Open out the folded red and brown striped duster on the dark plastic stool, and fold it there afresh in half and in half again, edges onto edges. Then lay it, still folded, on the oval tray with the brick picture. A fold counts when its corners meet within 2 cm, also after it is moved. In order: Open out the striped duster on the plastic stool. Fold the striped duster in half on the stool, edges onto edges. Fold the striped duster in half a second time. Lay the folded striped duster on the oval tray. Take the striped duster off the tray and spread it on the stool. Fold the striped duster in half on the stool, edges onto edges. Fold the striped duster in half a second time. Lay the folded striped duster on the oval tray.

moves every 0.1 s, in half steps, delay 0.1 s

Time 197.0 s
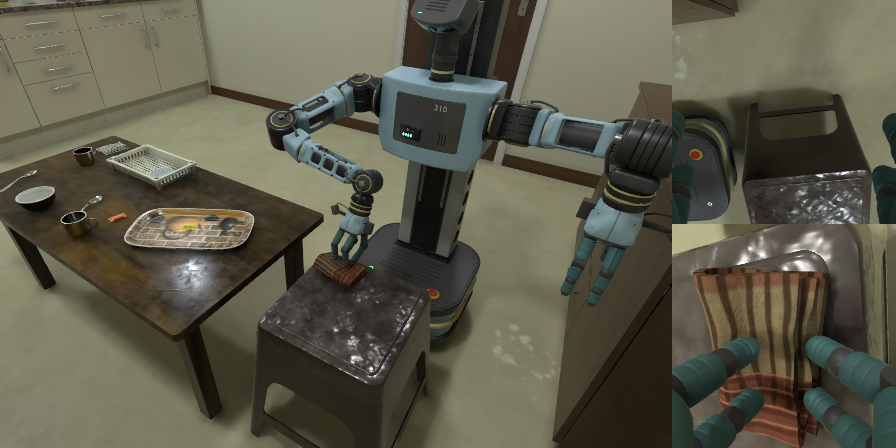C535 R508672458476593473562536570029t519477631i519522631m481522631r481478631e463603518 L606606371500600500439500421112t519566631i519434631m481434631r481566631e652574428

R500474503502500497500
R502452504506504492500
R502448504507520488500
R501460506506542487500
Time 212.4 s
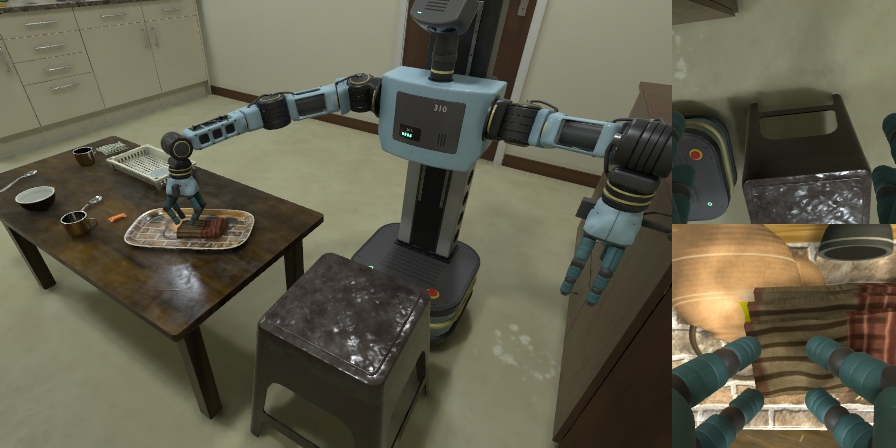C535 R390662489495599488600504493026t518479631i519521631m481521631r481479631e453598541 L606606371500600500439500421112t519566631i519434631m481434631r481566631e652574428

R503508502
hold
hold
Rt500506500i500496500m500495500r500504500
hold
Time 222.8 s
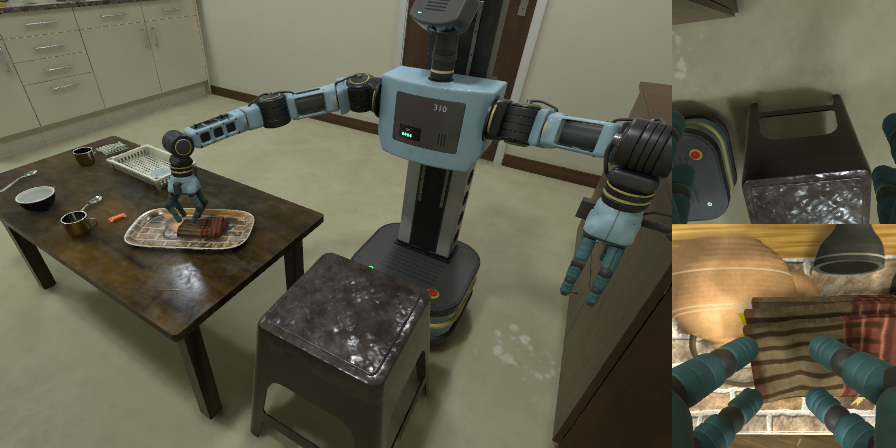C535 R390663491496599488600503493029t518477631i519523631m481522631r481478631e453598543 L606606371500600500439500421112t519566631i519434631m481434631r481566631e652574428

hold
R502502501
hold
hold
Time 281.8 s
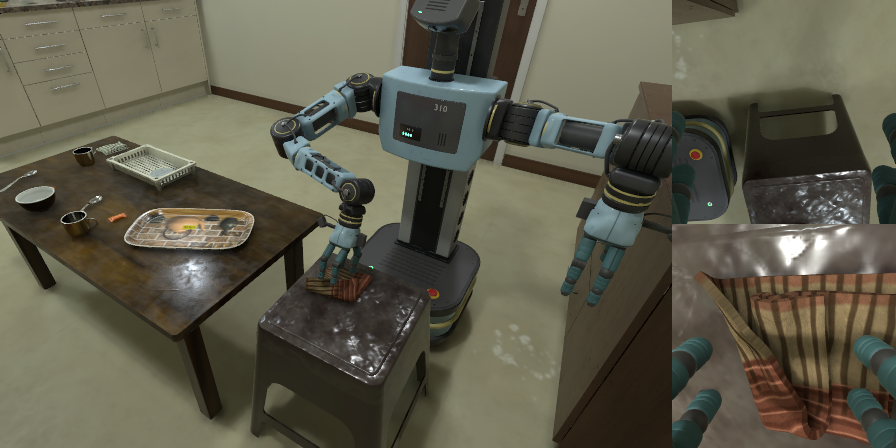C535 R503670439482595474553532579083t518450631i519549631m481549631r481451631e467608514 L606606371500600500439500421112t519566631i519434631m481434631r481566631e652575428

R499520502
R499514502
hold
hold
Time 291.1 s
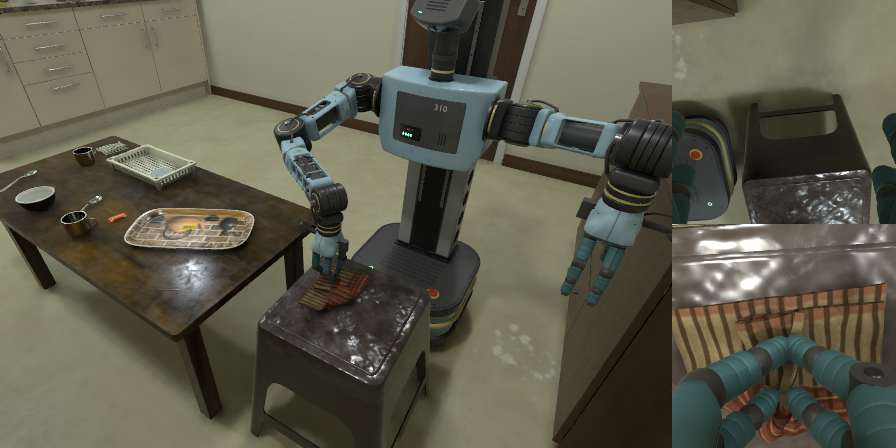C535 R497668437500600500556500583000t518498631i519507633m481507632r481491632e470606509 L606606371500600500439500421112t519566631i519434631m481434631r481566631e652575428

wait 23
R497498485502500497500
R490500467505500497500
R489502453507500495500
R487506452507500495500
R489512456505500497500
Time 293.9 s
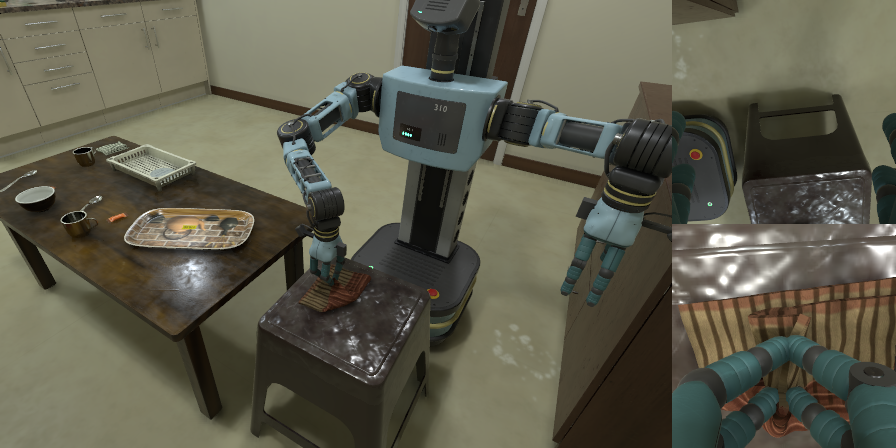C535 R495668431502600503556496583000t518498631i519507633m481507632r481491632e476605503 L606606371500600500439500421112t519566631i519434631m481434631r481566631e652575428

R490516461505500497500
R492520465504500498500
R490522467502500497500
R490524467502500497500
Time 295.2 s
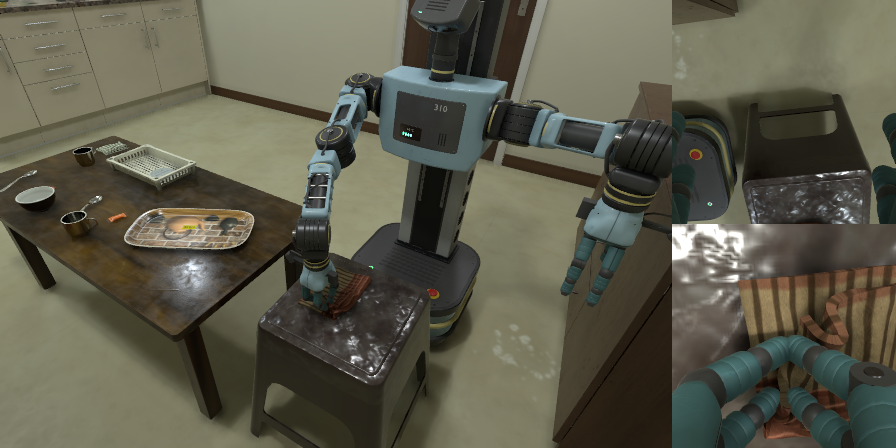C535 R492675419506599509555489583000t518498631i519507633m481508633r481491632e500603488 L606606371500600500439500421112t519566631i519434631m481434631r481566631e652575428

R502498507
hold
hold
hold
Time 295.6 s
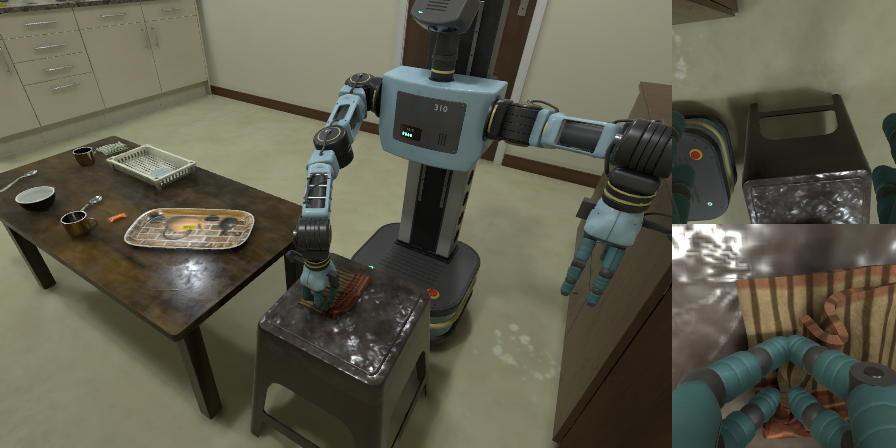C535 R493675420506599509555489583000t518498631i519507633m481508633r481491632e499603489 L606606371500600500439500421112t519566631i519434631m481434631r481566631e652575428

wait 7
Rm500459468r500541469
Rt500516489i500470479m500469479r500531480
Rt500497497i500494493m500493493r500508493
Rt500484500i500512498m500511498r500490498
Rt500483501i500515500m500514499r500487499
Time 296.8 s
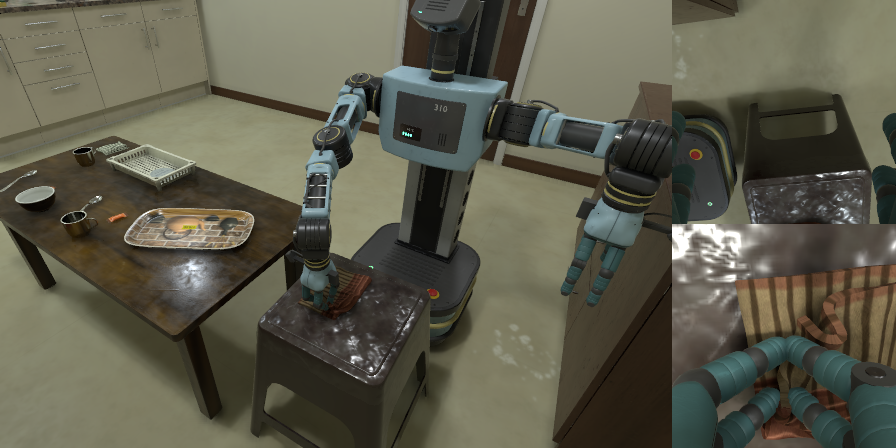C535 R493675420506599509555489583000t518493630i519507630m481509631r481490631e499603489 L606606371500600500439500421112t519566631i519434631m481434631r481566631e652575428

Ri500514501m500515499r500486500
Rm500509500r500492501
Rm500503500r500498500
hold
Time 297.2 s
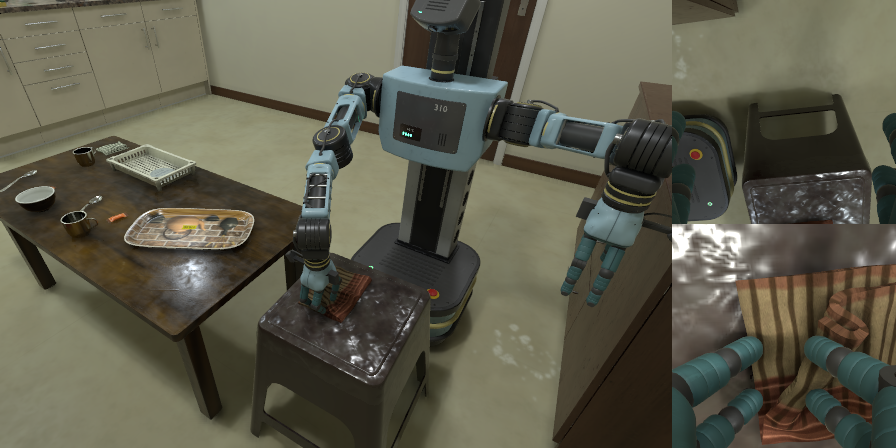C535 R493675420506599509555489583026t518479631i519521631m481522631r481478631e499603489 L606606371500600500439500421112t519566631i519434631m481434631r481566631e652575428

Rm500499501r500501500
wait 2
R495488496488500509500t500496500i500504500m500504500r500496500
R491478493478500516500m500504500
R488458496474500517500
R491442505479500511500
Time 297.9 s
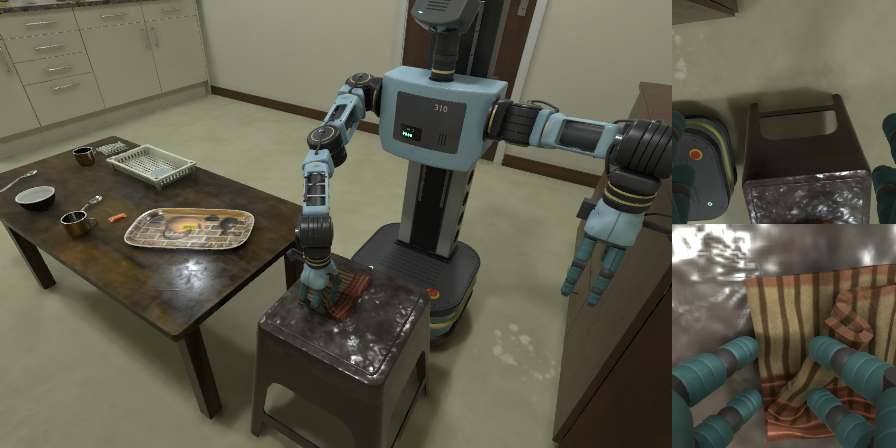C535 R491673418500600502556499583032t518476631i519524631m481524631r481476631e488604494 L606606371500600500439500421112t519566631i519434631m481434631r481566631e652575428

R496426522489500504500e434474535
R502420540498500499500
R507418559507500495500
R511426567512500491500
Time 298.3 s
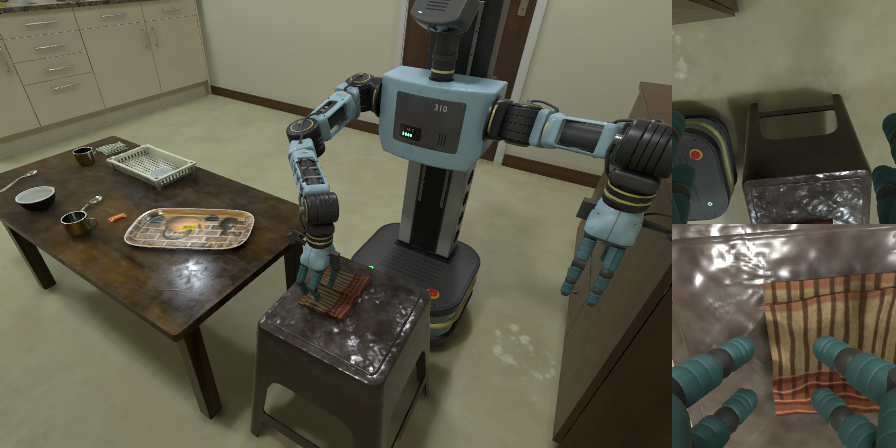C535 R491661422497600495556506583033t518475631i519525631m481525631r481475631e476600501 L606606371500600500439500421112t519566631i519434631m481434631r481566631e652575428

R509448553
hold
hold
hold
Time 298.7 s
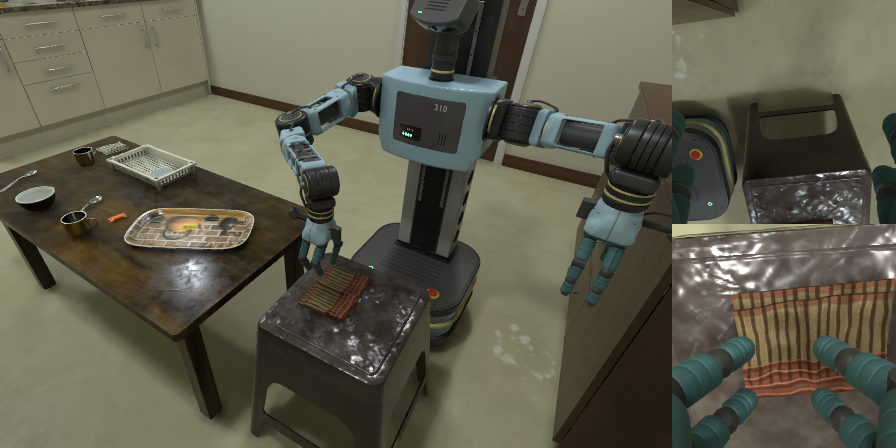C535 R492653430500600499556501583034t518475631i519525631m481525631r481475631e472598504 L606606371500600500439500421112t519566631i519434631m481434631r481566631e652575428

hold
hold
R500498503
R500504503500512500500t500503499i500496499m500495499r500504499
R502512504500532500500t500511497i500485496m500484495r500516496
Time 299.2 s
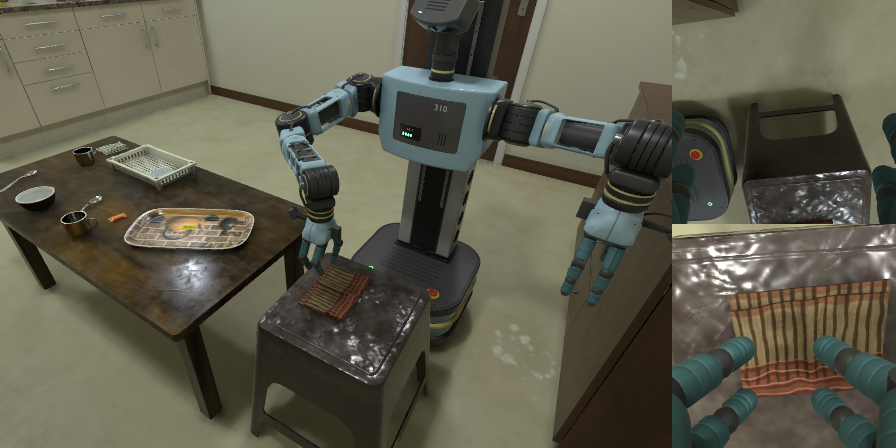C535 R492653430500600500556500583033t518475631i519525631m481525631r481475631e472598504 L606606371500600500439500421112t519566631i519434631m481434631r481566631e652575428

R501522506500552500500t500504499i500495499m500494499r500505499
R501526508500564500500t500512496i500483494m500483494r500517494
R499528507500566500500t500496501i500505502m500506502r500495502
R501526508500568500500e500512503
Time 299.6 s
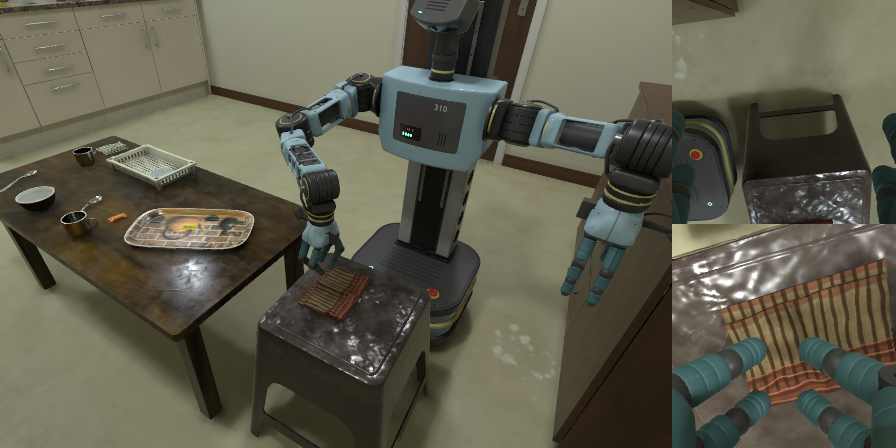C535 R492656430500600500578500563012t518485629i519513628m481513628r481487628e472601505 L606606371500600500439500421112t519566631i519434631m481434631r481566631e652575428

R499528507500566500500t500493503
R499526507500566500500
R499528507500566500500
R499528507500566500500
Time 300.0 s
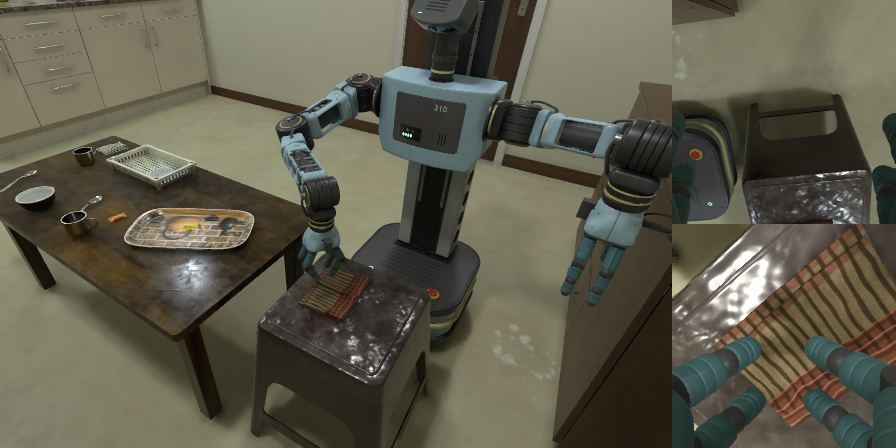C535 R492661431500600500596500528026t518479631i519521631m481521631r481479631e472603505 L606606371500600500439500421112t519566631i519434631m481434631r481566631e652575428

R502528507500566500500
R501526506500566500500
R502526507500568500500
R501526506498568499500
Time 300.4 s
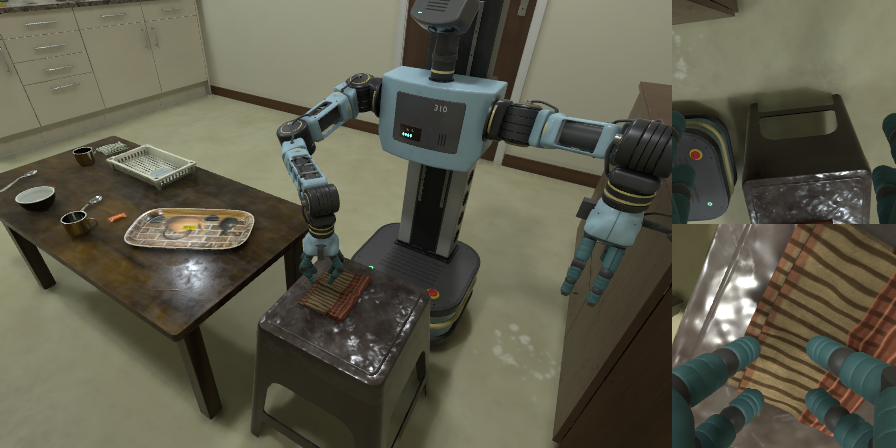C535 R493666432500600501599500488027t518479631i519521631m481521631r481479631e473607506 L606606371500600500439500421112t519566631i519434631m481434631r481566631e652575428

R501530508498560499500
R499532507500546500500
R499536507500530500500
R501540506
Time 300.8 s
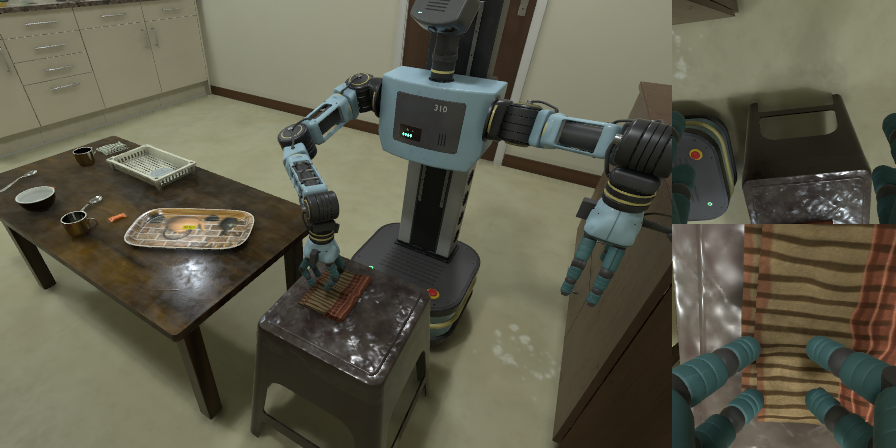C535 R493671433500600500590500456027t518479631i519521631m481521631r481479631e474610507 L606606371500600500439500421112t519566631i519434631m481434631r481566631e652575428

R501534506
R502522504e504502498
hold
hold
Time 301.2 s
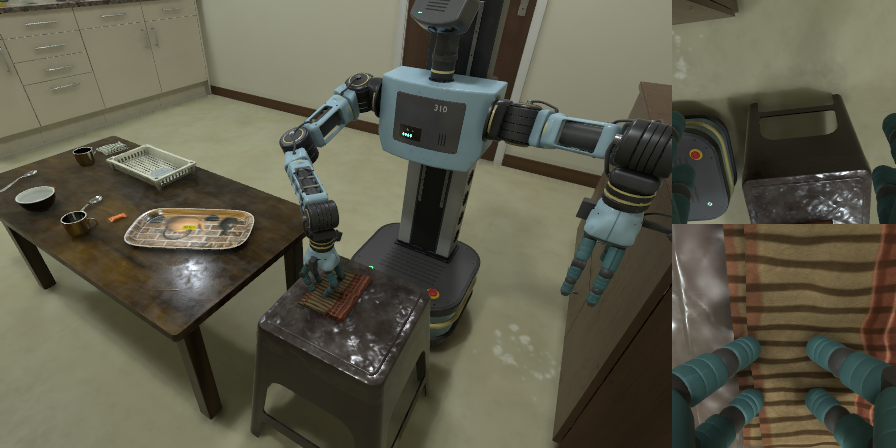C535 R493677434500600500588500452026t518479631i519521631m481521631r481479631e474611507 L606606371500600500439500421112t519566631i519434631m481434631r481566631e652575428

hold
hold
Rt500506499i500496500m500496500r500505500
Rt500506500
Ri500496500m500496500
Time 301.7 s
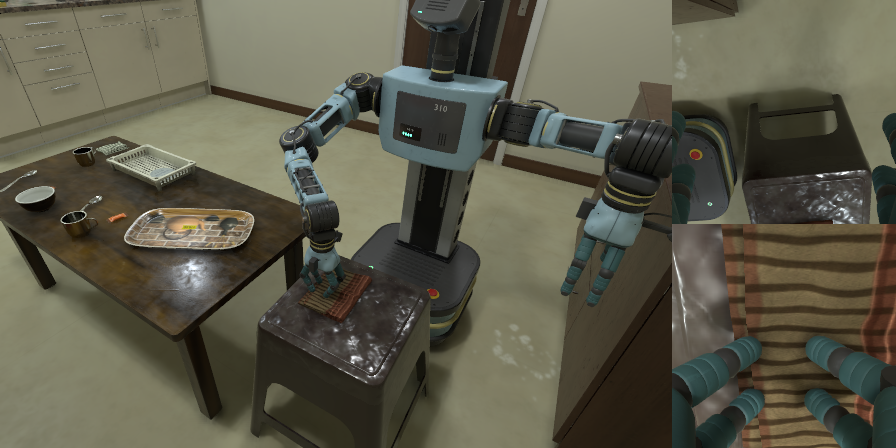C535 R493677434500600500588500452021t518482631i519519631m481519631r481482631e474611507 L606606371500600500439500421112t519566631i519434631m481434631r481566631e652575428

Rt500505500i500496500m500496500r500505500
Rt500505500i500496500m500496500r500505500
Rt500506500i500496500m500496500r500505500
Rt500505500i500495500m500496500r500505500
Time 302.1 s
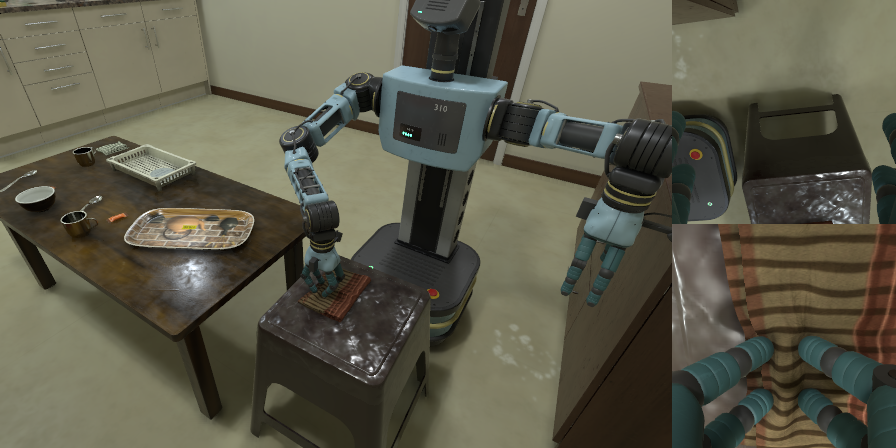C535 R493677434500600500588500452011t518488631i519515631m481516631r481487631e474611507 L606606371500600500439500421112t519566631i519434631m481434631r481566631e652575428

Rt500505500m500496500r500505500
Rt500506500i500495500m500496500r500505500
Rt500506500i500494500m500501500r500505500
Rt500506500m500501500r500506500
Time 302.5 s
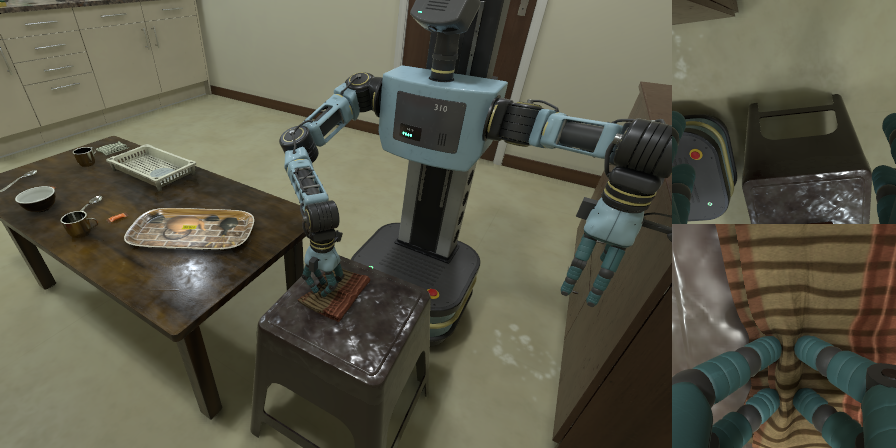C535 R493677434500600500588500452005t518493632i519514632m481514631r481490632e474611507 L606606371500600500439500421112t519566631i519434631m481434631r481566631e652575428

Rt500507499i500493499r500506500
Rt500502499i500497499r500506500
R499502502r500507499
Rt500509496i500486495m500490497r500510495
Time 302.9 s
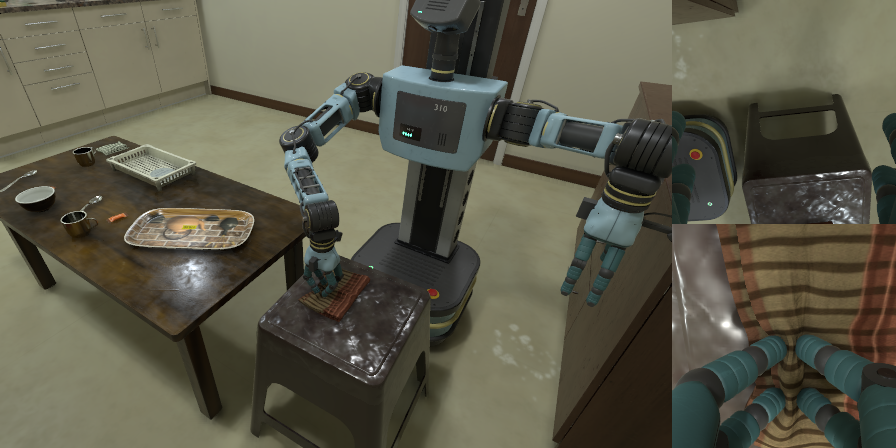C535 R493677434500600500588500452004t518494632i519514633m481516632r481495632e474611507 L606606371500600500439500421112t519566631i519434631m481434631r481566631e652575428

Rt500519490i500471485m500475488r500524485
Rt500527483i500460473m500462477r500534473
Rt500528481i500458469m500461473r500535470
R500492503500502500500i500458470m500462474
R502476504499506502500m500462474r500535471
R501466508499508502500
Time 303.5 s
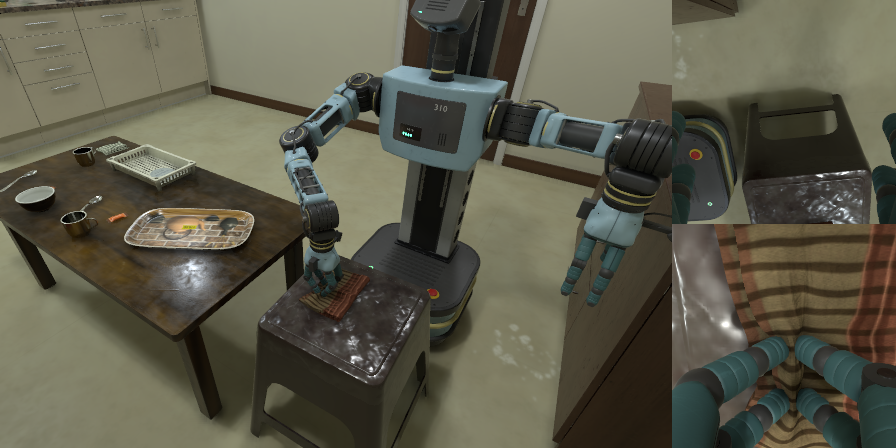C535 R493676434501600500588500452001t518496631i519513632m481514631r481497631e474611508 L606606371500600500439500421112t519566631i519434631m481434631r481566631e652575428

R501466511500510500500
R499476512500510500500
hold
R499496504
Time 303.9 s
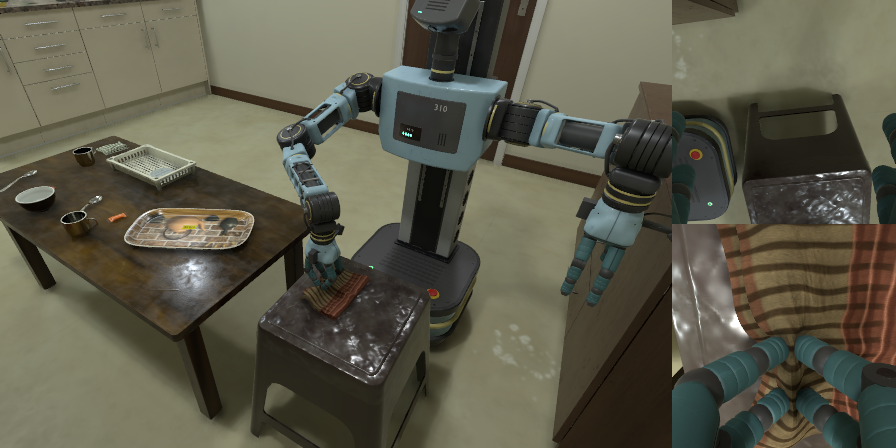C535 R493671435500600500585500447001t518496631i519513632m481514631r481497631e472610509 L606606371500600500439500421112t519566631i519434631m481434631r481566631e652575428

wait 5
R500498500
hold
hold
R499500502
hold
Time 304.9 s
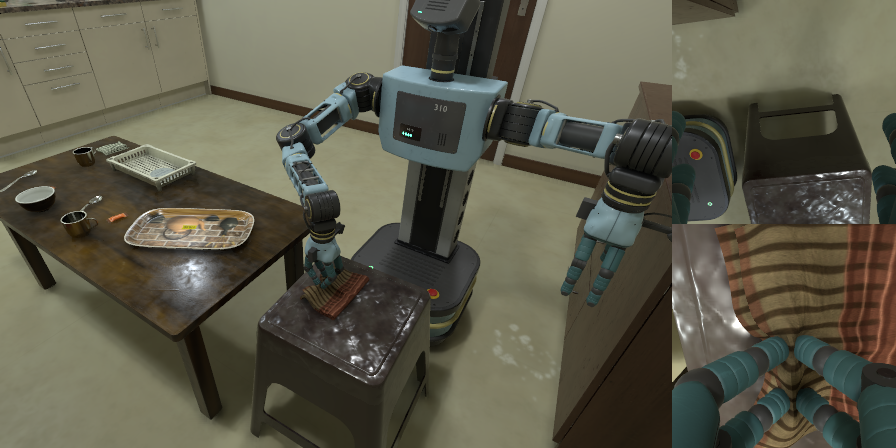C535 R493671435500600500584500446001t518496631i519513632m481514631r481497631e472609509 L606606371500600500439500421112t519566631i519434631m481434631r481566631e652575428

R499500502
R500502500
R500516500
R500530503
R500528503
R500516503
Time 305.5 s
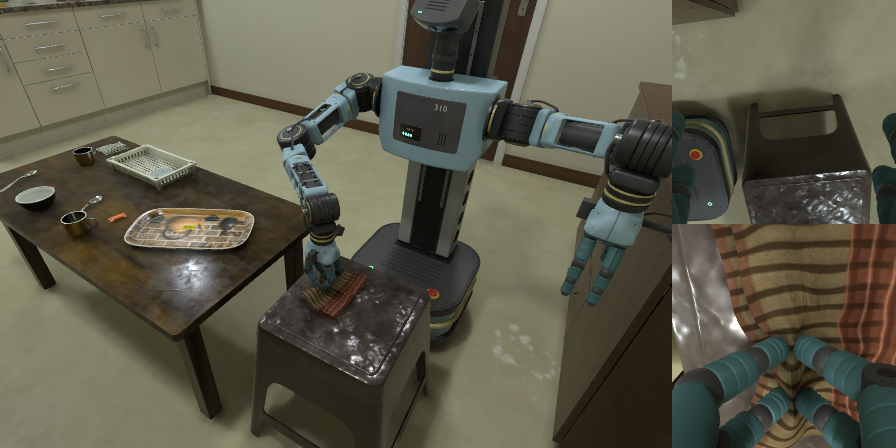C535 R493674435500600500584500446001t518496631i519513632m481514631r481497631e473611509 L606606371500600500439500421112t519566631i519434631m481434631r481566631e652575428

hold
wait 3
Rt500524484i500462474m500465478r500531475
Rt500509493i500478488m500480490r500514489
Rt500490498i500500497m500499498r500491498
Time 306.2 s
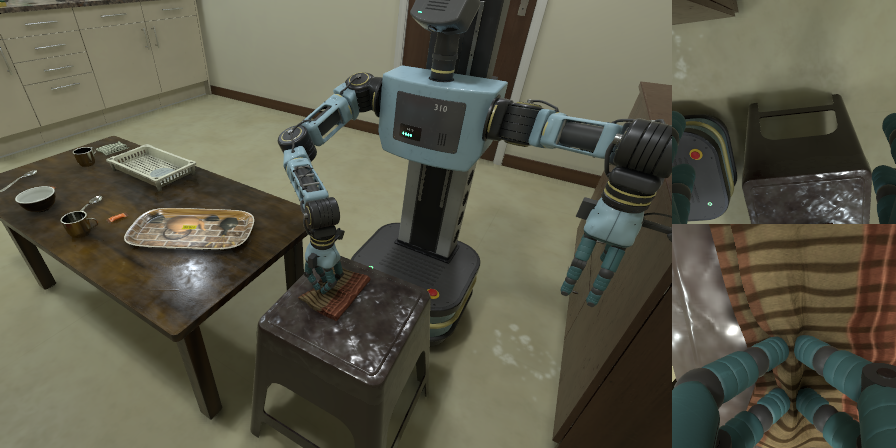C535 R493675435500600500584500446001t518495631i519513632m481514631r481496631e473611509 L606606371500600500439500421112t519566631i519434631m481434631r481566631e652575428

Rt500484500i500508499m500507500r500483500
Rt501483501i500511500m500509501r500482501
Ri500511501m500509501r500485501
Rt500496500i500505500m500504500r500494500
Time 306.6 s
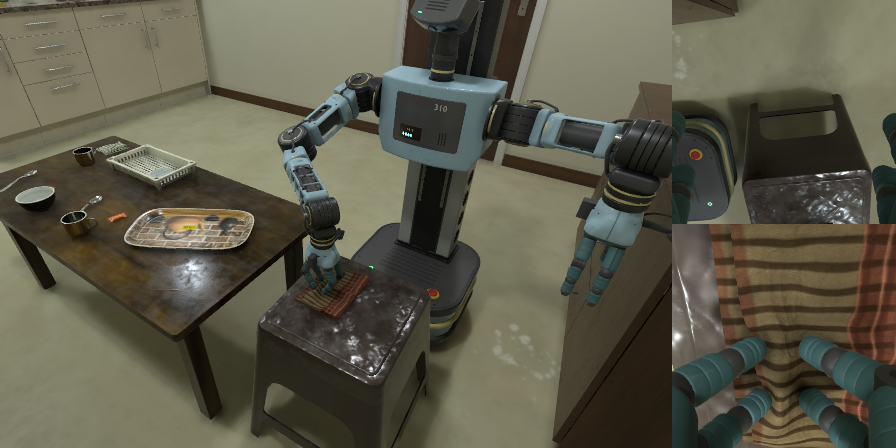C535 R493675435500600500584500446026t519478631i519520631m481520631r481480631e473611509 L606606371500600500439500421112t519566631i519434631m481434631r481566631e652575428

Ri500501500m500501500r500499500
Rt500502500
Rt500504499i500495499m500495499r500505499
Rt500508498i500488497m500488497r500511497
Rt500511497i500483495m500484495r500516495
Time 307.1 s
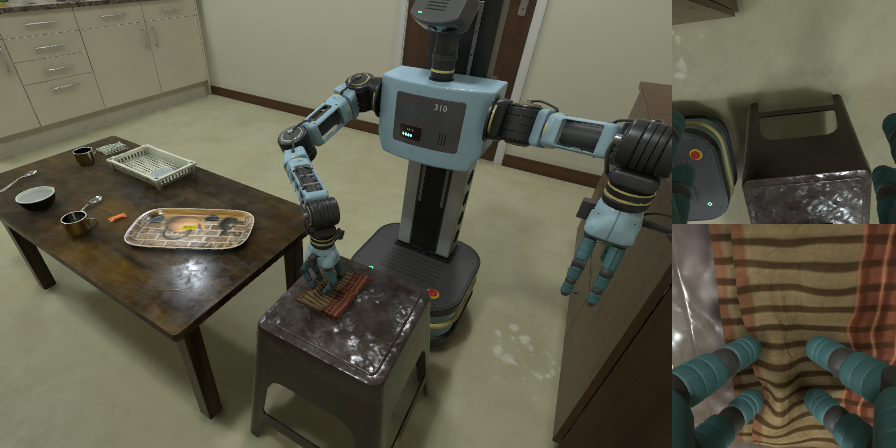C535 R493675435500600500584500446021t519481630i519518630m481518630r481481630e473611509 L606606371500600500439500421112t519566631i519434631m481434631r481566631e652575428

Rt500507498i500489497m500490497r500510497
Rt500503500i500496500m500496500r500503500
Ri500502501m500501501
Rt500499502i500503502m500502502r500498502
Rt500499501i500503501
Ri500503502r500498502
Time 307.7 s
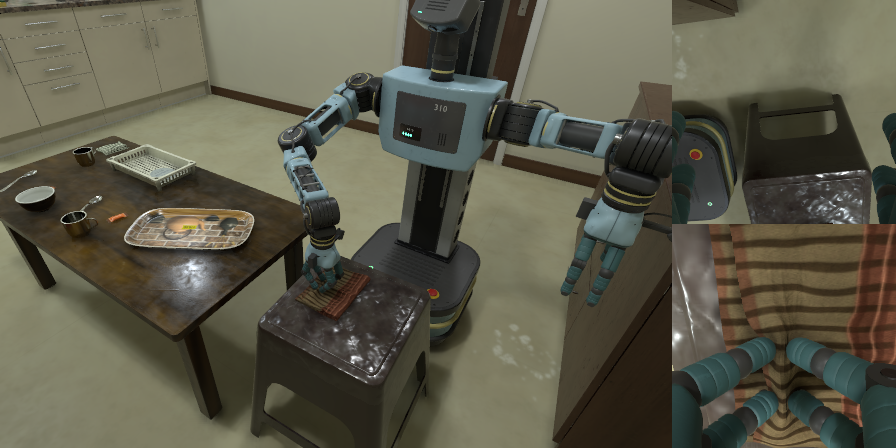C535 R493675435500600500584500446009t519487630i519512630m481512630r481487630e473611509 L606606371500600500439500421112t519566631i519434631m481434631r481566631e652575428

Ri500502501r500499501
Rt500502500i500498500m500498500r500502500
Rt500510497i500485494m500486494r500515494
Rt500519491i500473485m500473485r500528485
Rt500523486i500467477m500467477r500534477
Rt500522487m500467477
R498490503
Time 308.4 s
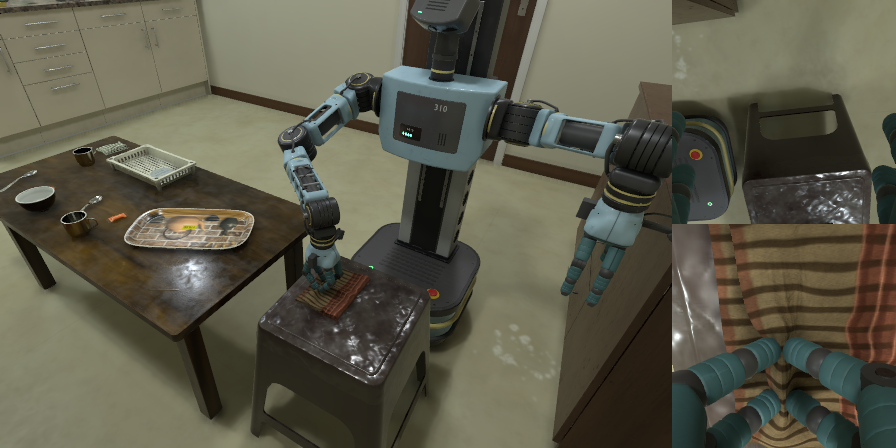C535 R493675435500600500584500446000t518491629i519507629m481508629r481491629e473611509 L606606371500600500439500421112t519566631i519434631m481434631r481566631e652575428

R495482506
R490478513
R489482517
hold
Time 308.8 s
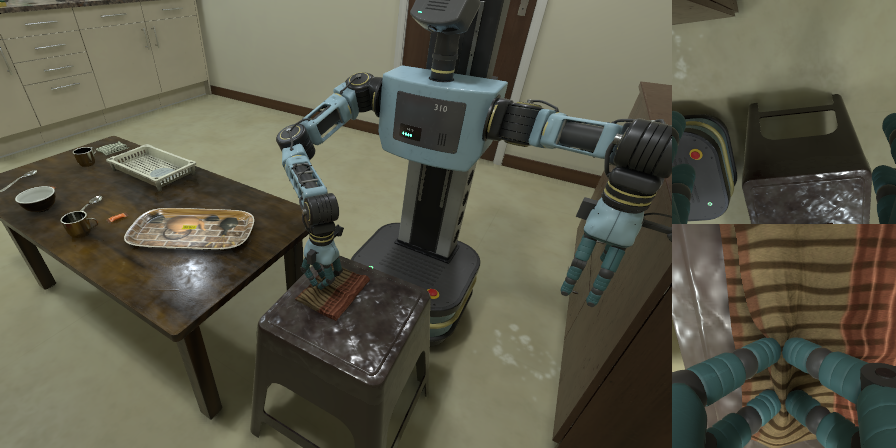C535 R492673436500600500584500446000t518491629i519507629m481508629r481491629e471610510 L606606371500600500439500421112t519566631i519434631m481434631r481566631e652575428

R495494506
hold
R499498502
hold
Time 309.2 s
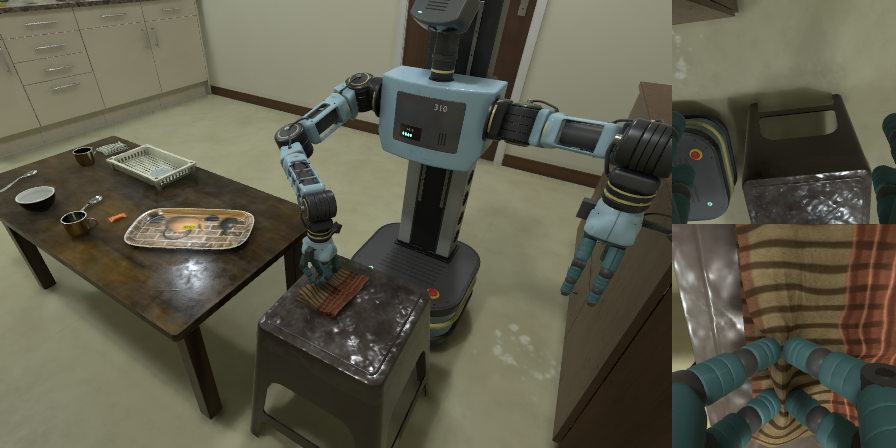C535 R491672437500600500584500446000t518491629i519507629m481508629r481491629e471610511 L606606371500600500439500421112t519566631i519434631m481434631r481566631e652575428

R500500503
R500510503
R500518503
R500518503
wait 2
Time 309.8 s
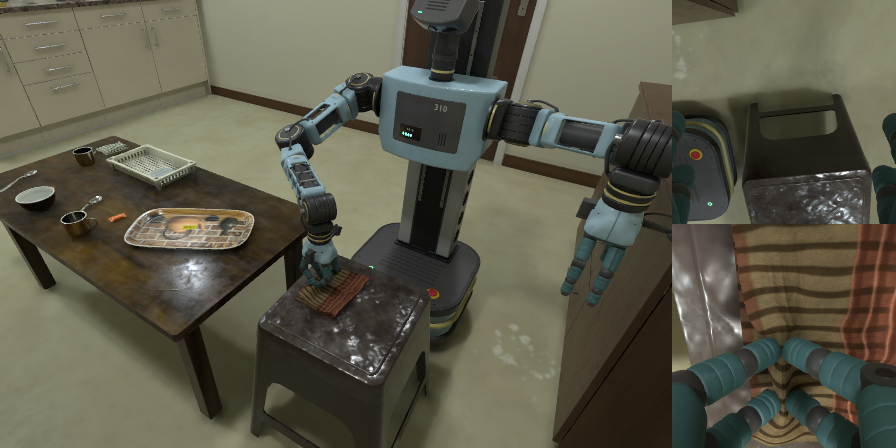C535 R491675437500600500584500446000t518491629i519507629m481508629r481491629e471611511 L606606371500600500439500421112t519566631i519434631m481434631r481566631e652575428

hold
Ri500469478
Rt500513493i500479487m500478486r500523486
Rt500497500i500500499m500499498r500501498
Rt500484502i500517503m500516502r500485502
Rt500482502i500521503m500519502r500482502
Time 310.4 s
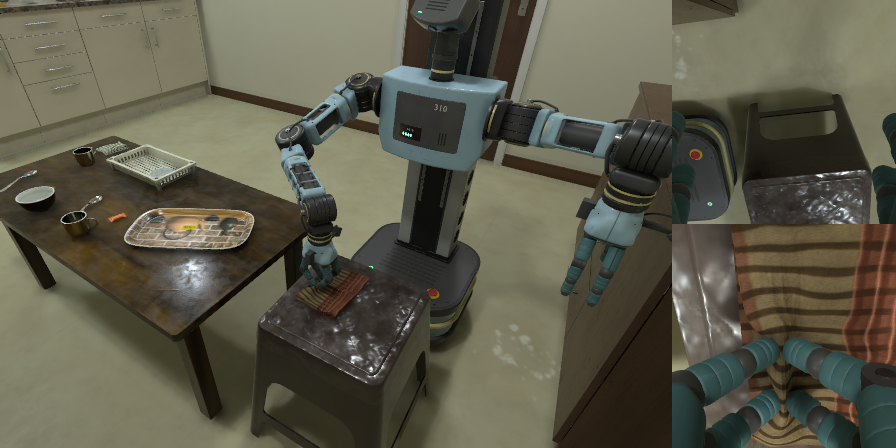C535 R491675437500600500584500446006t518487629i519509629m481510629r481489629e471611511 L606606371500600500439500421112t519566631i519434631m481434631r481566631e652575428

Rt500484502i500520502m500520502r500481502
Rt500494501i500510501m500510501r500491501
Rt500499500i500503500m500503500r500497500
Rm500499500r500501500
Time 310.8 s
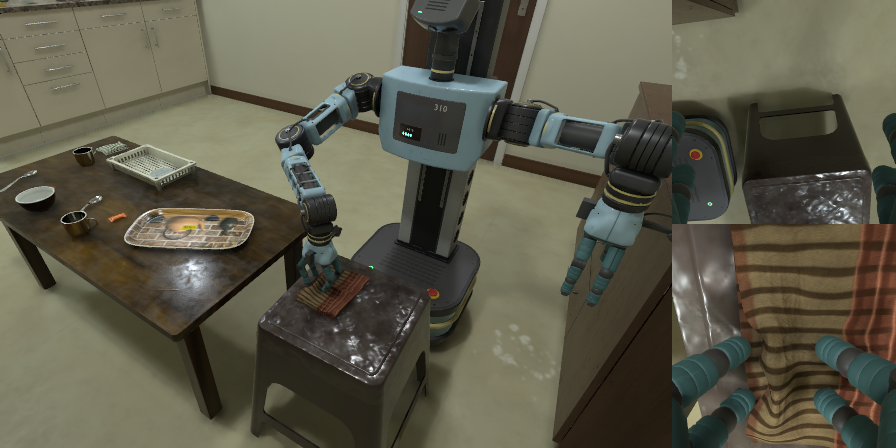C535 R491675437500600500584500446037t518474631i519527631m481527631r481473631e471611511 L606606371500600500439500421112t519566631i519434631m481434631r481566631e652575428

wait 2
R500476497500498500500t500503499i500496499m500497499r500504499
R499454492500492500500t500508498i500488497m500489497r500511497
R498450486500474500500t500503499i500495499m500495499r500505499
R498466486500456500500t500508498i500488497m500488497r500512497
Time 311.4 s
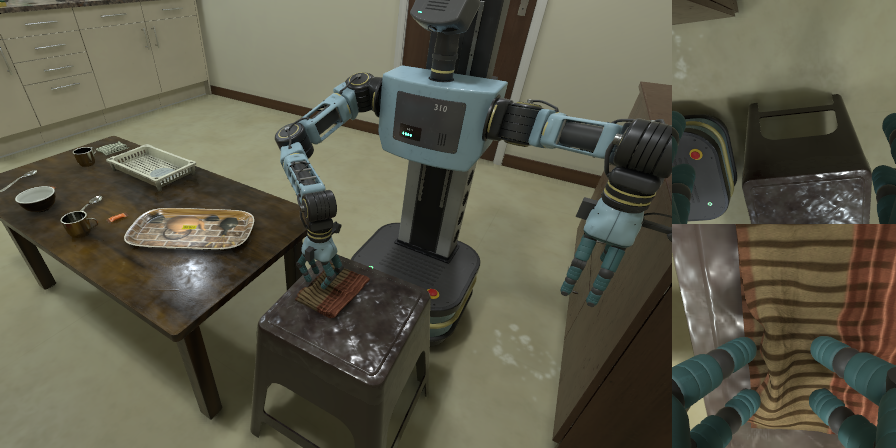C535 R491669436500600500587500451025t518479630i519520630m481520629r481480630e471609510 L606606371500600500439500421112t519566631i519434631m481434631r481566631e652575428

R497482485500442500500t500497502i500505502m500504502r500495502
R498488483500438500500
R496490482500436500500t500495502i500508502r500492502
R498488480500436500500
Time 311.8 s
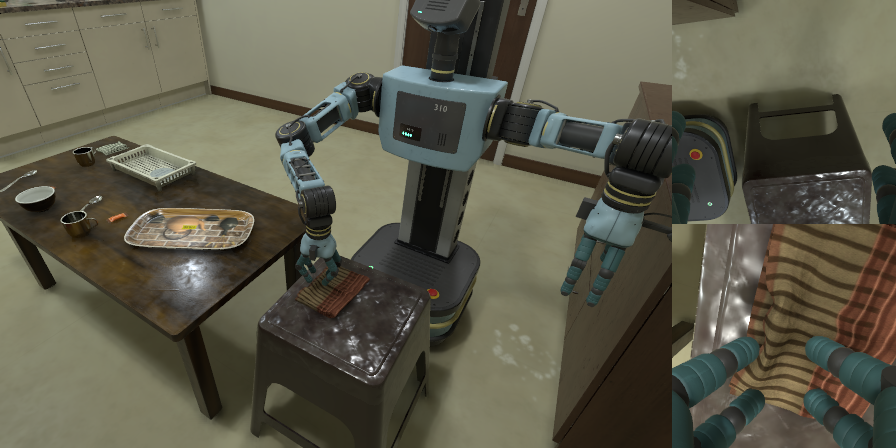C535 R491667433500600500599500484030t518477631i519523631m481523631r481477631e472607507 L606606371500600500439500421112t519566631i519434631m481434631r481566631e652575428

R496490482500436500500
R496490482500436500500m500501500
R498490480498436499500e512482481
R496490479498438499500
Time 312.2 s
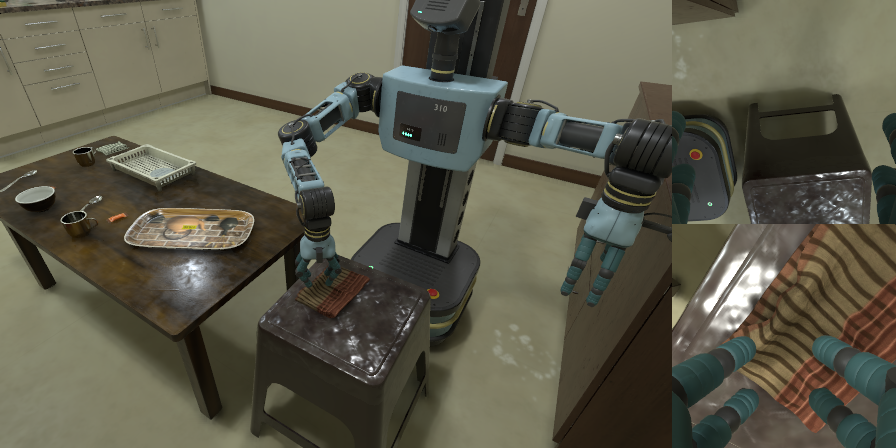C535 R490665429500600501597500522033t518476632i519525631m481524631r481476631e475605504 L606606371500600500439500421112t519566631i519434631m481434631r481566631e652575428

R498490480497438500500
R496490482499438502500
R496490482499436502500
R498490480500436500500
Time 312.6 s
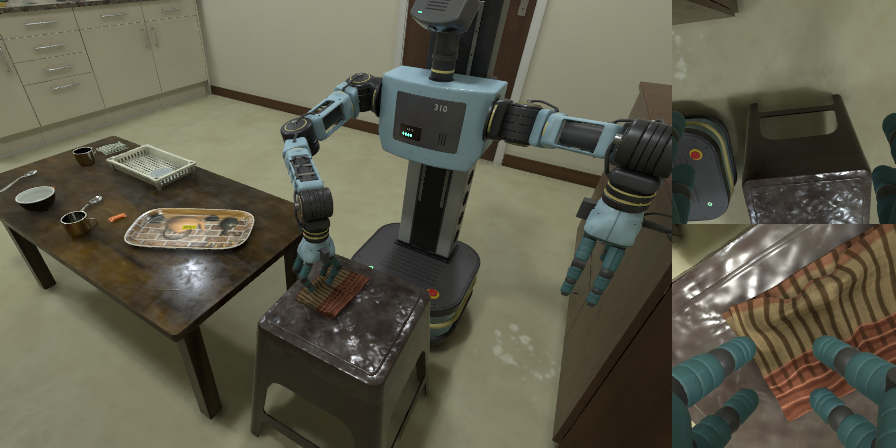C535 R490664426500600500582500557033t518476632i519525631m481524631r481475631e477602501 L606606371500600500439500421112t519566631i519434631m481434631r481566631e652575428

R496488479500436500500
R496490482500440500500
R499492489499458502500
hold
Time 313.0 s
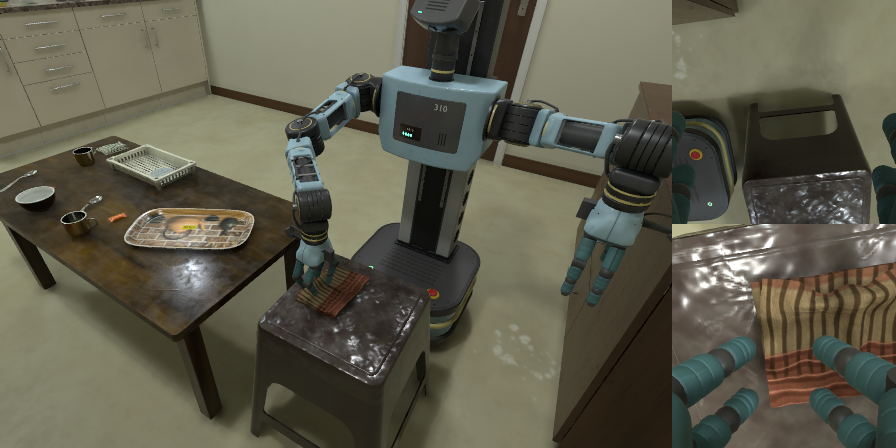C535 R489662422500600501558499581033t518476632i519525631m481524631r481475631e480601498 L606606371500600500439500421112t519566631i519434631m481434631r481566631e652575428

R500498500
hold
R499498502498500499500
hold
hold
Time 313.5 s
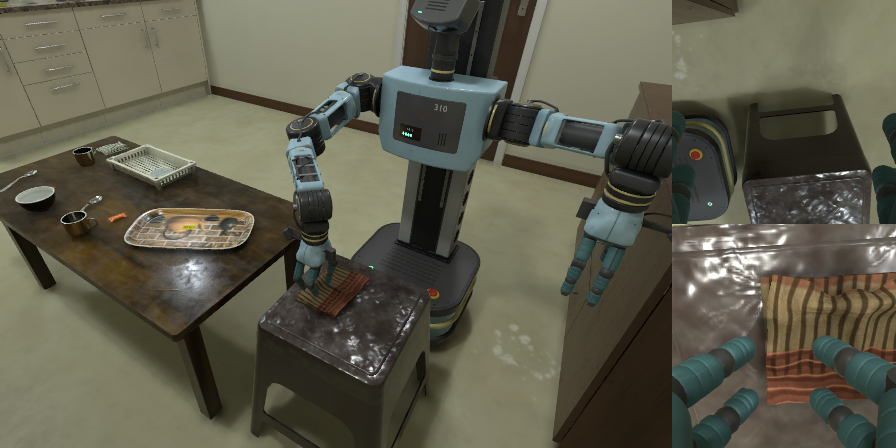C535 R489662422500600500556500583033t518476632i519525631m481524631r481475631e480601498 L606606371500600500439500421112t519566631i519434631m481434631r481566631e652575428

R502526501
R506554499
R507576498
R507576498
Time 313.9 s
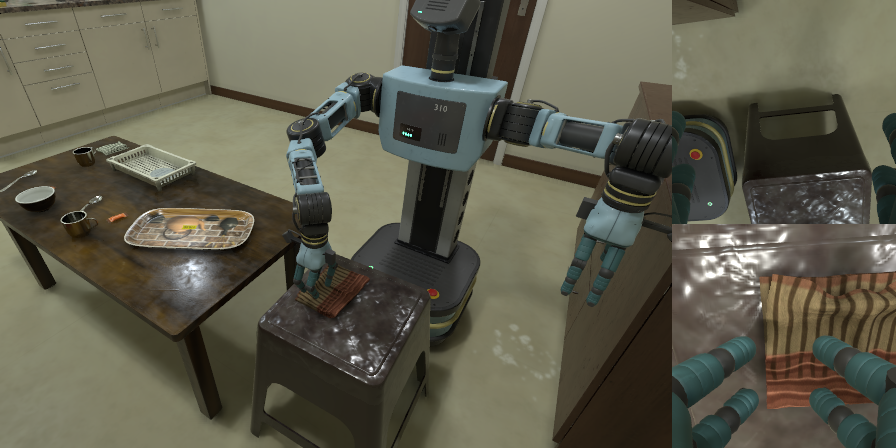C535 R490667422500600500556500583033t518476632i519525631m481524631r481475631e483604497 L606606371500600500439500421112t519566631i519434631m481434631r481566631e652575428

R504564501
R502548501
R502526501
hold
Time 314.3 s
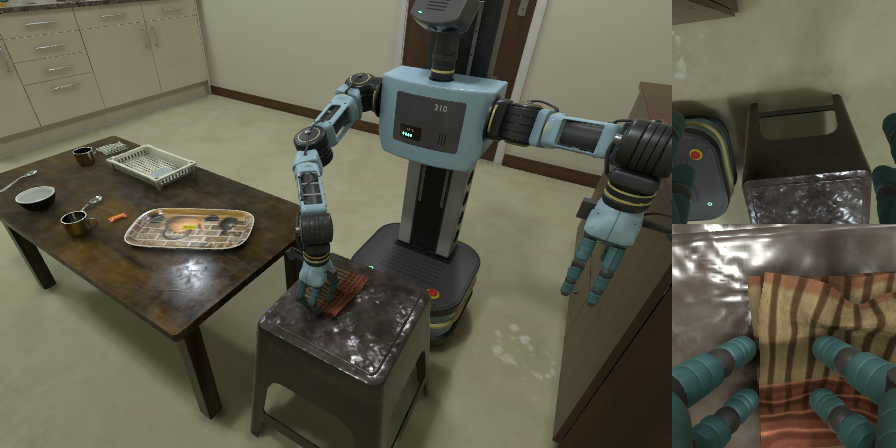C535 R490677421500600500556500583033t518476632i519525631m481524631r481475631e486607496 L606606371500600500439500421112t519566631i519434631m481434631r481566631e652575428

R499512502
hold
Rm500501501
Rt500506500i500496501m500497501r500505500
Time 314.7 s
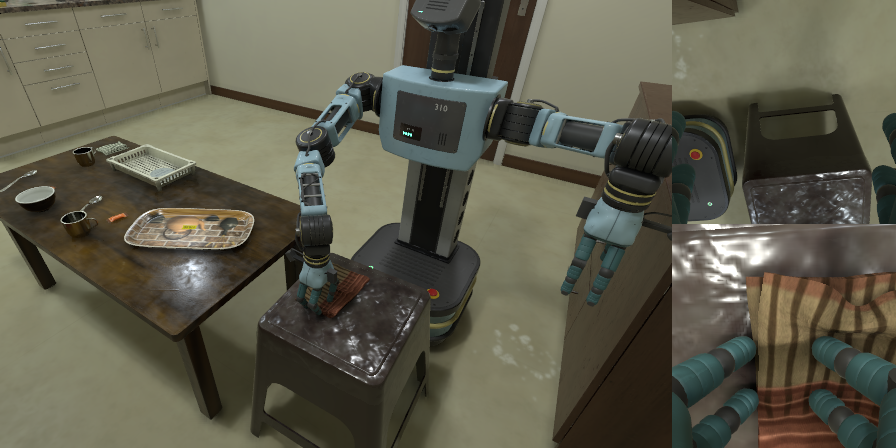C535 R490678421501600500556499583033t518476632i519524630m481524630r481475631e487607496 L607606371500600500439500421112t519566631i519434631m481434631r481566631e652575428

Rm500496501
Rt500506500r500505500
Rt500506499i500496500m500496500r500505500
Rt500506499i500495500m500495500r500505500
